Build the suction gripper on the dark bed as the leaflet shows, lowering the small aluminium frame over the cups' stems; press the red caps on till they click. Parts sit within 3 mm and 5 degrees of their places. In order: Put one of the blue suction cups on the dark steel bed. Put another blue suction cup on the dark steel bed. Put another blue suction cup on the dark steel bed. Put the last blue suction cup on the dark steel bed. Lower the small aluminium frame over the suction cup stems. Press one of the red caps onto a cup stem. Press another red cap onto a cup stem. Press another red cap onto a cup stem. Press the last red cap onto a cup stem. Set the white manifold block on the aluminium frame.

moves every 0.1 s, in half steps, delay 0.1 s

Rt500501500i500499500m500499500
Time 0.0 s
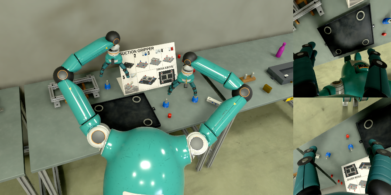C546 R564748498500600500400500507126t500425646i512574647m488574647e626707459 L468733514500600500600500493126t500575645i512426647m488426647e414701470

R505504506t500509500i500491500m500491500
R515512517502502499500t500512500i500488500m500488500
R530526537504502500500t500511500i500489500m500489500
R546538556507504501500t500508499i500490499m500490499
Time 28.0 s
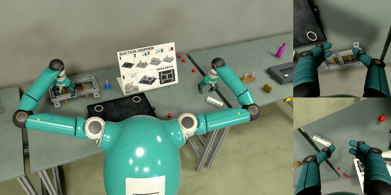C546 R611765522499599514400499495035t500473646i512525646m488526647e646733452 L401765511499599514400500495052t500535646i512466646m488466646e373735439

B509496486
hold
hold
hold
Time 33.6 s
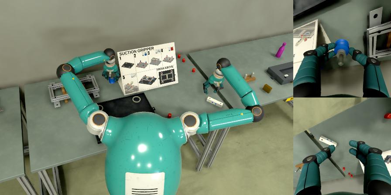C546 R614765521499599514400500498035t500473646i512525646m488526647e648733451 L462783563501598518400500504031t500524646i512476647m488476647e408720502

L603490441500528500500
L604500439497528499500
L602512440497530499500
L597522444500528500500
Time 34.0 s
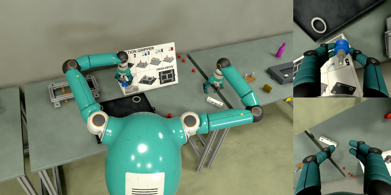C546 R614765521499599514400500498035t500473646i512525646m488526647e648733451 L485782550505599517403500526031t500524646i512476647m488476647e418717506

L578534455500522500500e549502526
L557542465499516498500e538506520
L531538481
L510528493499504498500
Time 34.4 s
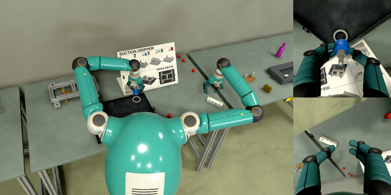C546 R614765521499599514400500498035t500473646i512525646m488526647e648733451 L501790541507598516409500540031t500524646i512476647m488476647e427718511

L502514499
L500504500
hold
hold
hold
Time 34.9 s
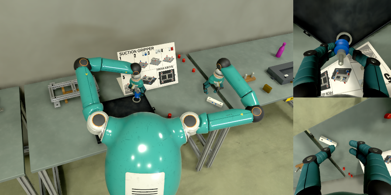C546 R614765521499599514400500498035t500473646i512525646m488526647e648733451 L501792540508598516409500541031t500524646i512476647m488476647e427719511

L499512503
L498524505
L495536509499500498500
L495540509
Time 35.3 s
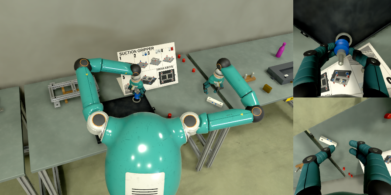C546 R614765521499599514400499498035t500473646i512525646m488526647e648733451 L501797542508598515409501541031t500524646i512476647m488476647e426722513

L496534506
L499524503501500497500
L500520500
L500524500
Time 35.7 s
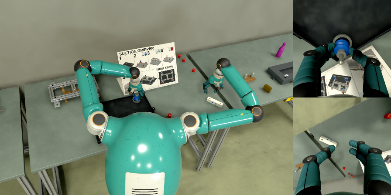C546 R614765521499599514400500498035t500473646i512525646m488526647e648733451 L500802542510598516409502541031t500524646i512477647m488476647e426725514

L501526502
L501524502
hold
hold
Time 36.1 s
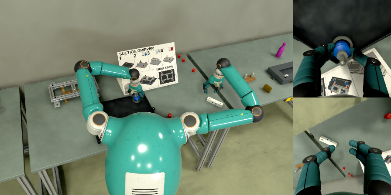C546 R614765521499599514400500498035t500473646i512525646m488526647e648733451 L500805543510598516409502541032t500525646i512476646m488476647e426726514

hold
L500498500499500503500
L498482501
L500462500e500478491
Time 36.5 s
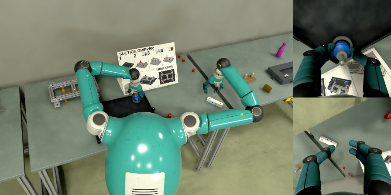C546 R614765521499599514400500498035t500473646i512525646m488526647e648733451 L500803543509598515409502541032t500525646i512476647m488476647e426725514

L500450500e499470487
L500456500
L500470500
L500486500
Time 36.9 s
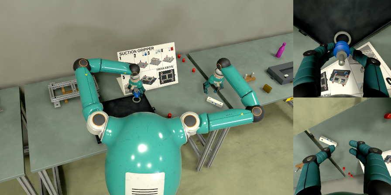C546 R614765521499599514400500498035t500473646i512525646m488526647e648733451 L500794542509598516409502541032t500525646i512476647m488476647e425720512

hold
L500500500
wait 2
L500500500494500505500
L501500502486500509500
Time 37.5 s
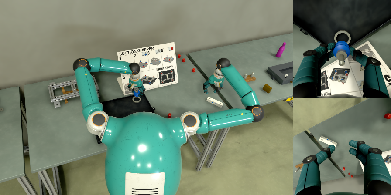C546 R614765521499599514400500498035t500473646i512525646m488526647e648733451 L500794542509598515409502541032t500525646i512476647m488476647e426720512

L500500504478500515500
L499500503474500516500
L500498500477500513500
L502498499486500509500
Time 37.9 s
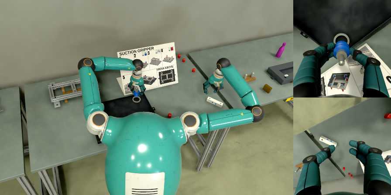C546 R614765521499599514400500498035t500473646i512525646m488526647e648733451 L500794542499600498409499541032t500525646i512476647m488476647e434722515

hold
L500500500498500501500
hold
hold
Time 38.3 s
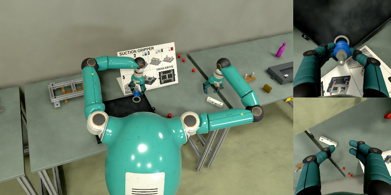C546 R614765521499599514400500498035t500473646i512525646m488526647e648733451 L500793542496600494409499541032t500525646i512476647m488476647e435723516

hold
L500516500
L498532501
L498538501
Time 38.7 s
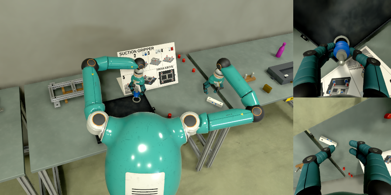C546 R614765521499599514400500498035t500473646i512525646m488526647e648733451 L500797542496600494409499541032t500525646i512476647m488476647e435724517

L499536498
L501530497
L500524500
L500520500
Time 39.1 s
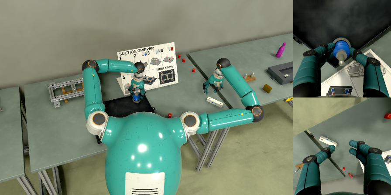C546 R614765521499599514400500498035t500473646i512525646m488526647e648733451 L500804542496600494409499541032t500525646i512476647m488476647e435727518

L500516500
L500510500
hold
hold
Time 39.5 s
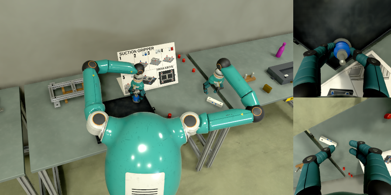C546 R614765521499599514400500498035t500473646i512525646m488526647e648733451 L500805542497600494409499541032t500525646i512476647m488477646e435728518

Lt500494498i500505499m500504499
Lt500499500i500500501m500500501
Lt500501500i500498500m500498500
Lt500502500i500497500m500497501
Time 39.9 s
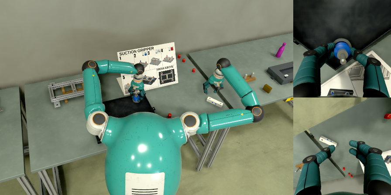C546 R614765521499599514400500498035t500473646i512525646m488526647e648733451 L500805542497600494409500541034t500527647i512476647m488477646e435728518

Lt500503500i500495500m500495501
Lt500507499i500491500m500490501
Lt500509499i500488500m500486501
Lt500506499i500488499m500484501
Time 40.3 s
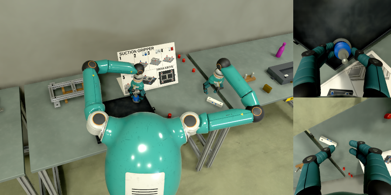C546 R614765521499599514400500498035t500473646i512525646m488526647e648733451 L500805542497600494409499541046t500534646i512469647m488473645e435728518

Li500493499m500485501
Li500499500m500493501
Lt500499500i500503500m500502500
Lm500505500
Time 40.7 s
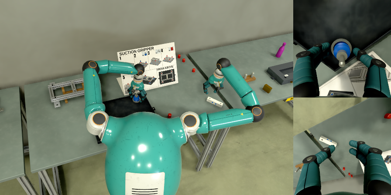C546 R614765521499599514400500498035t500473646i512525646m488526647e648733451 L500806542496600494409499541058t500536645i512463646m488461647e436729518

hold
hold
hold
L500484500m500501500
L498462501
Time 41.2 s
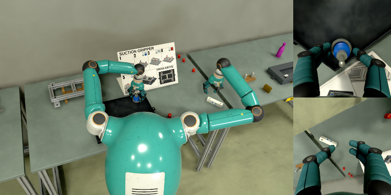C546 R614765521499599514400500498035t500473646i512525646m488526647e648733451 L500806542496600494409499541054t500536645i512465646m488465647e436728518

L495432504
L487408510502502499500
L463406526505510497500
L437420540507516497500e453470471
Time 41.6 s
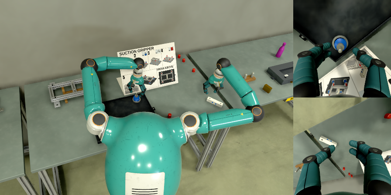C546 R614765521499599514400499498035t500473646i512525646m488526647e648733451 L497789544497600495410499543054t500536645i512465646m488465647e431721514

L417448554509520496500e443486471
L405474562511524495500e438504476
L399486567510524493500
L397490568510524493500
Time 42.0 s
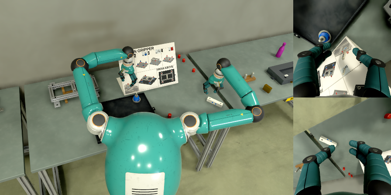C546 R614765521499599514400499498035t500473646i512525646m488526647e648733451 L479779556501600502418499557053t500536645i512465646m488465647e418720508

L399490567510526493500
L399490569512526492500
L400490566509524491500
L401492563509524491500
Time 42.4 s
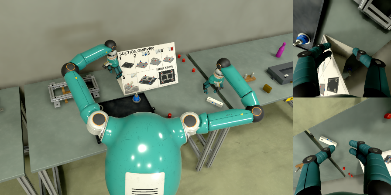C546 R614765521499599514400499498035t500473646i512525646m488526647e648733451 L456777571508599509430500571053t500536645i512465646m488465647e408726505

L416492556507522492500
L433494546506518495500
L455496532505512497500
L473498517504506498500
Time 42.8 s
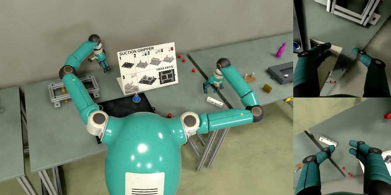C546 R614765521499599514400500498035t500473646i512525646m488526647e648733451 L439775582516598511441500581053t500536645i512465646m488465647e407729505

L486498509
hold
hold
L502500499
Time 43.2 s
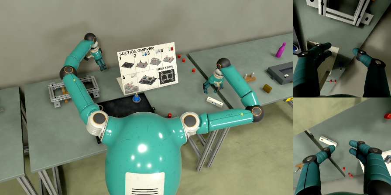C546 R614765521499599514400500498035t500473646i512525646m488526647e648733451 L436775584517598512443500582053t500536645i512465646m488465647e408730506

hold
hold
hold
L497500499 B500500499
L492500497 B500500497
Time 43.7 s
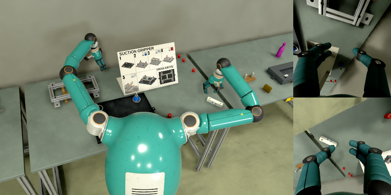C546 R614765521499599514400500498035t500473646i512525646m488526647e648733451 L436775584517598512443500582053t500536645i512465646m488465647e407730506

L487500495500498500500 B500500495
L483500492500496500500 B500499493
L478500490500496500500 B500499491
L474500488500496500500 B500499489
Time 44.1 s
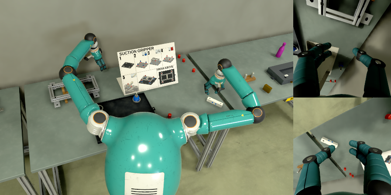C546 R617765519499599514400499500035t500473646i512525646m488526647e649733448 L436775584517598512443499582053t500536645i512465646m488465647e407730506

L469500486500494500500e479492479 B500499487
L464500484500494500500 B499499485
L460500481500494500500 B499499483
L457500478500492500500 B500499482
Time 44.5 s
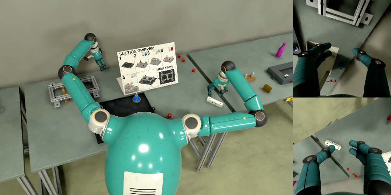C546 R621765514500599514400499505035t500473646i512525646m488526647e650733442 L436775584517598513443499582053t500536645i512465646m488465647e405729506

L455500479500492500500 B500499481
L453500480500492500500 B500499480
L450500477498492501500 B500499479
L447500476498492501500 B500499478
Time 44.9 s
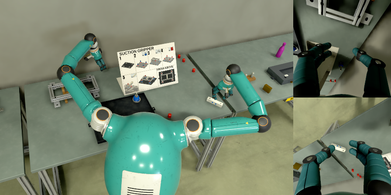C546 R627765507501599514401499511035t500473646i512525646m488526647e651733433 L436775584517598512443499582053t500536645i512465646m488465647e404729506

L446500474500490500500 B500498477
L446500474500490500500 B500498477
L446500474500492500500 B500499477
L446500474500492500500 B500499477
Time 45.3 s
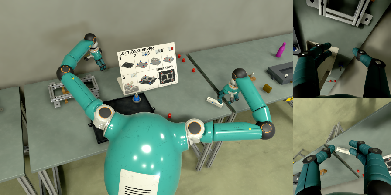C546 R634765498502599514402499518035t500473646i512525646m488526647e652733423 L436775584517598513443499582053t500536645i512465646m488465647e403730506

L444500473500490500500 B500498476
L446500474500490500500 B500498477
L449498475500492500500 B500499478
L448498478498492501500 B500499478
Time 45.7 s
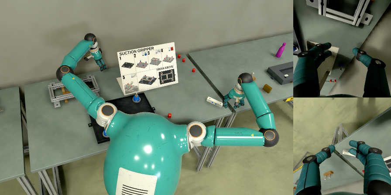C546 R640765490503599514403499525035t500473646i512525646m488526647e653733413 L436775584517598513443499582053t500536645i512465646m488465647e403730506

L451500479498492501500 B500499479
L455500479500492500500 B499498480
L458500480500492500500 B499498482
L460500481500492500500 B500499483
